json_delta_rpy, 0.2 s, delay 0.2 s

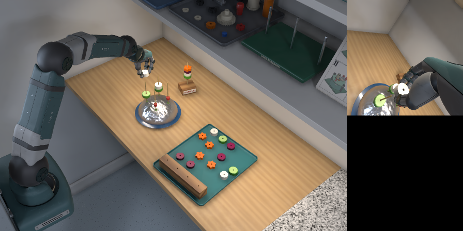R 634 277 234, 2 1 -100, 91 41 2, 23, tips 15 28 125, 21 66 125, 4 65 125. Camera -37 -920 1316, 40 59 -70, 82 -57 -1

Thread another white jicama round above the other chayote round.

{"arm": {"position": {"x": -0.1, "y": -0.2, "z": -10.9}, "grip": 0.08}}
